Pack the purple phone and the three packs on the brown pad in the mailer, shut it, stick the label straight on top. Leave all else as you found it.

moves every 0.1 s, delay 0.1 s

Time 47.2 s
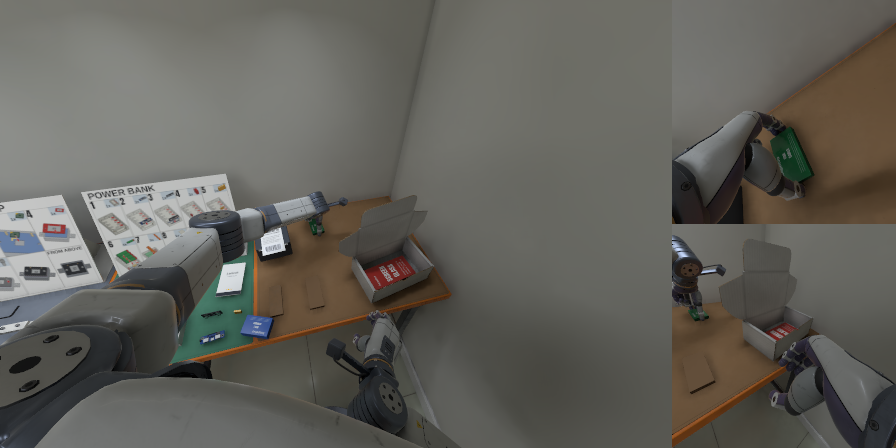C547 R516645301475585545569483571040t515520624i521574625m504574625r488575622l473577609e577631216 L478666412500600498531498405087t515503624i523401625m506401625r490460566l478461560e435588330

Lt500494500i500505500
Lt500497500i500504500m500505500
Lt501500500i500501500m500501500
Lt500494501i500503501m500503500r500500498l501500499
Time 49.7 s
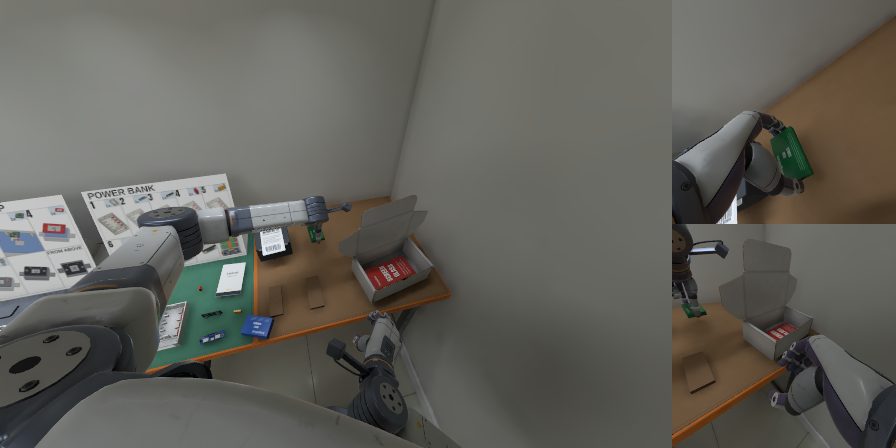C547 R516644301475585545569483571040t515520624i521574625m504574625r488575622l473577609e577631216 L480650384500600500529500404079t515499625i524405626m507405625r490458556l478458551e413583326

L502494446499502500500e482499491
L503494445499502500500e486499493
L504495445499502500500e489502493
L506495444499502500500e494505494
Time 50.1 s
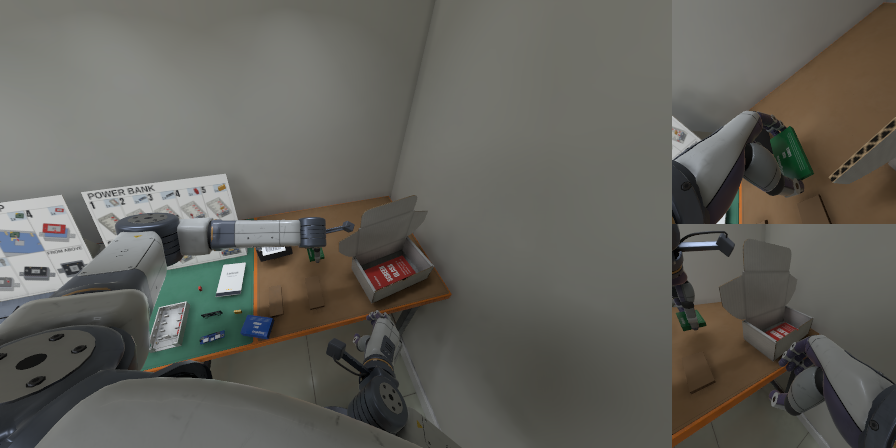C547 R516644301475585545569483571040t515520624i521574625m504574625r488575622l473577609e577631216 L480647361500600500526500403079t515499625i524405626m507405625r490458556l478458551e406583322

L509495445500502500500e500508496
L515496449500502500500e510512499
L524496454499503500500e521515503
L534496464499504501500e533516508
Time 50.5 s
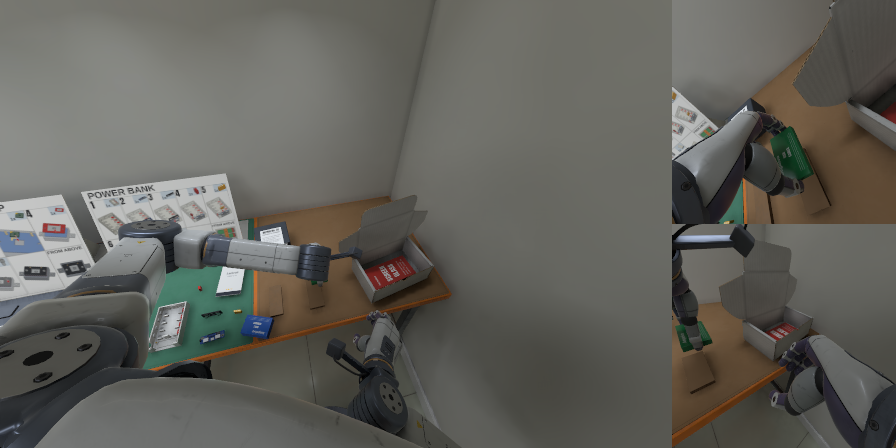C547 R516644301475585545569483571040t515520624i521574625m504574625r488575622l473577609e577631216 L486645340501600500523500403079t515499625i524405626m507405625r490458556l478458551e409587322

L543497477500504501500e543516511
L549497493500503500500e549513511
L552498506499502500500e550508511
L551498515499502500500e548503510
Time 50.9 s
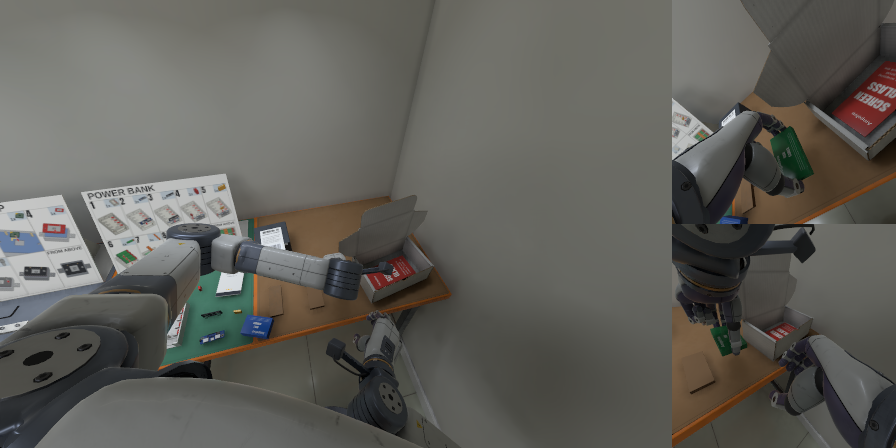C547 R516644301475585545569483571040t515520624i521574625m504574625r488575622l473577609e577631216 L505644335500600500519500402079t515499625i524405626m507405625r490458556l478458551e428593326

L550498522500502500500e545499508
L547499525501502500500e542497506
L545499526501502499500e540496504
L538499523e534496502
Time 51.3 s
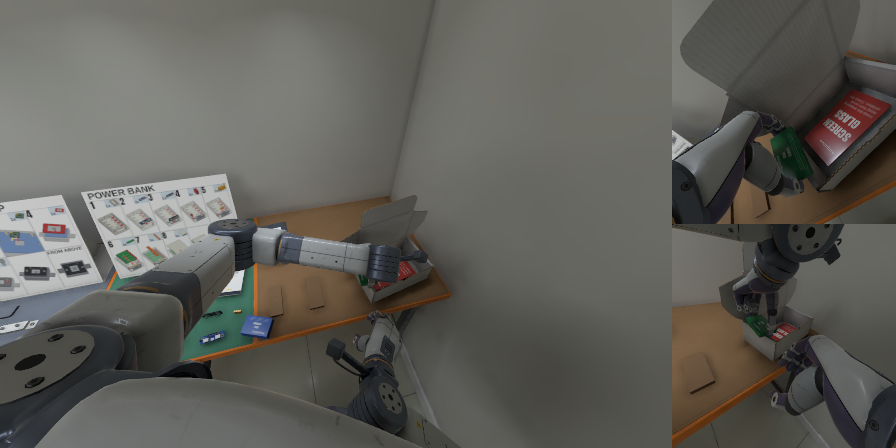C547 R516644301475585545569483571040t515520624i521574625m504574625r488575622l473577609e577631216 L525643345499600500516500401079t515499625i524405626m507405625r490458556l478458551e446592328

L530498519e527495501
L519499512
hold
L501500501
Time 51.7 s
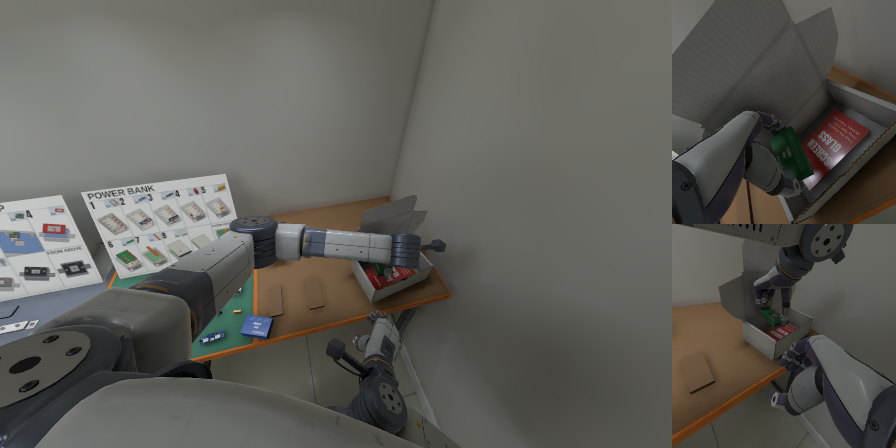C547 R516645301475585545569483571040t515520624i521574625m504574625r488575622l473577609e577631216 L534643350500600500516500401079t515499625i524405626m507405625r490458556l478458551e454591328

hold
hold
L500510500500501500500
L500521501
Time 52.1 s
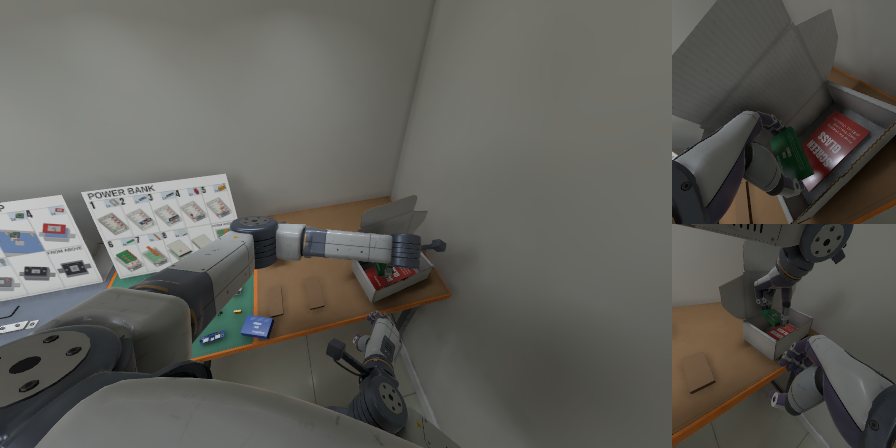C547 R516645301475585545569483571040t515520624i521574625m504574625r488575622l473577609e577631216 L534643350500600500515500401079t515499625i524405626m507405625r490458556l478458551e454591328

L500530501
L500532501
L500528500
L500523500e502506496
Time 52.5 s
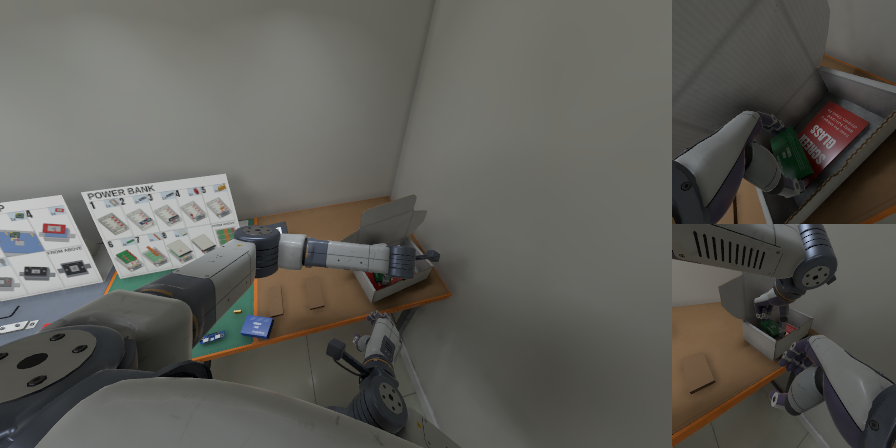C547 R516645301475585545569483571040t515520624i521574625m504574625r488575622l473577609e577631216 L534657350500600500515500401079t515499625i524405626m507405625r490458556l478458551e455596325

L500517500
L499512500t501489501i499505500m500506500r500499500
L499508500t500496500i500502500m500502500
Lt500501500i500499500m500499500r500501500
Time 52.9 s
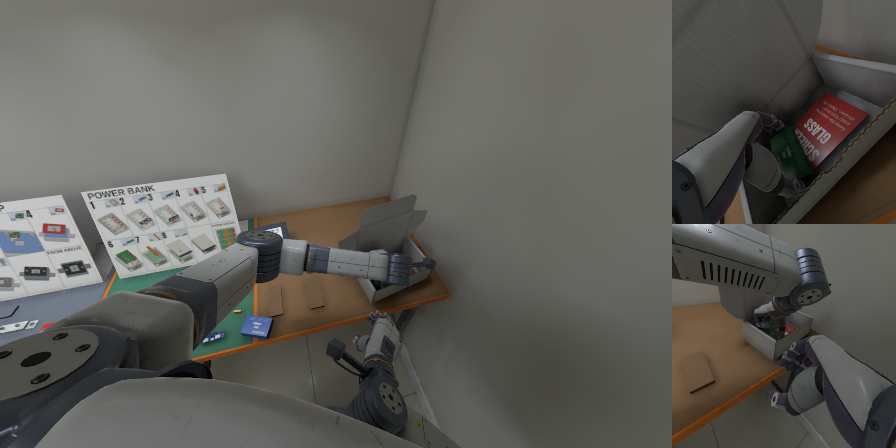C547 R516644301475585545569483571040t515520624i521574625m504574625r488575622l473577609e577631216 L534662350500600500515500401080t515500625i524405625m507405625r490457556l478458551e455598324

Lt500503500i500497500m500497500r500501500
Lt500504500i500497501m500495500
Li500497500
Li500501500
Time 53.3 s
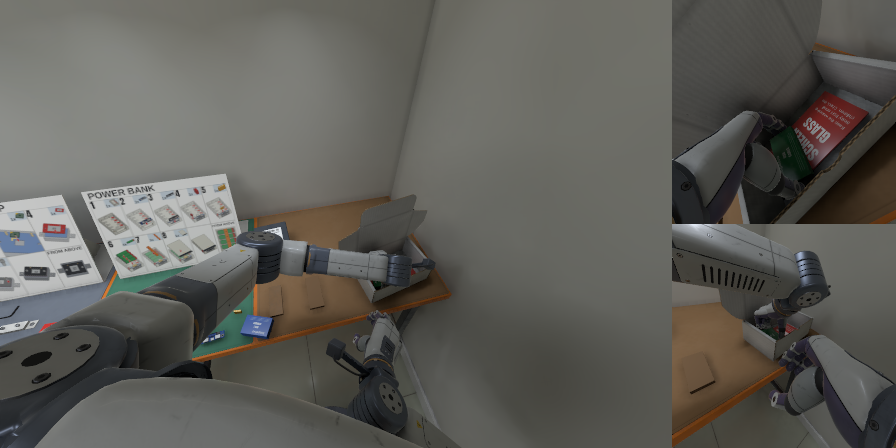C547 R516644301475585545569483571040t515520624i521574625m504574625r488575622l473577609e577631216 L534662350500600500515500401088t515504624i524401626m507401626r490458556l478458551e456598324

Li500501500m500498500
hold
Lm500498499
Lm500498499
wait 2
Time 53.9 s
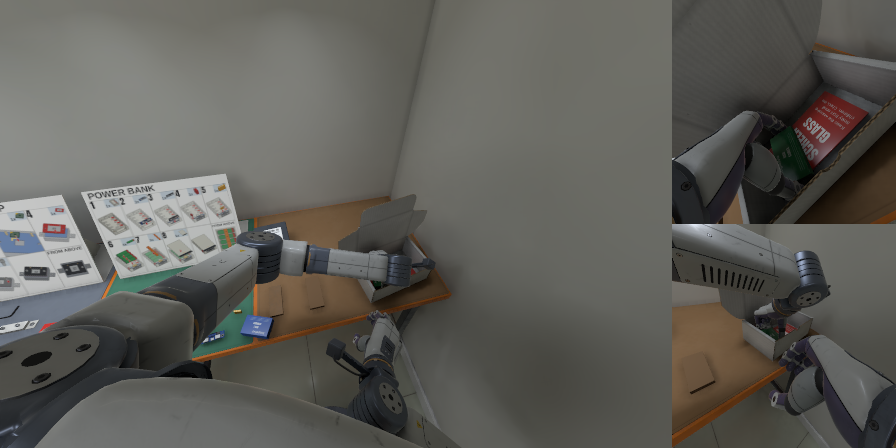C547 R516644301475585545569483571040t515520624i521574625m504574625r488575622l473577609e577631216 L534662350500600500515500401089t515505624i524402626m507400625r490458556l478458551e456598324

L500494500
L500486500
L500476500
L500469500t500494500i500504499m499506500r500501510l501503508
L501462498500499500500t500488500i500510499m499512500e500485509
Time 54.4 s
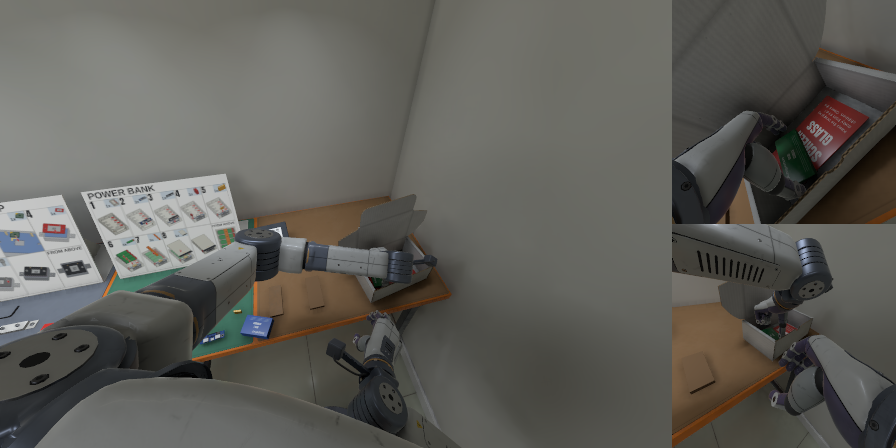C547 R516644301475585545569483571040t515520624i521574625m504574625r488575622l473577609e577631216 L534657350500600500515500401089t515505624i524402626m507399625r490458556l478458551e455596325

L504461495500497500500t500488500i500510499m500513500e506485508
L512476484500491500500t500488500i500512500m500512500r500500502l500500502e520495500
L519494473500486500500t500488500i500513500m500512500
L522506469499484501500t500489500i500513500m500512500
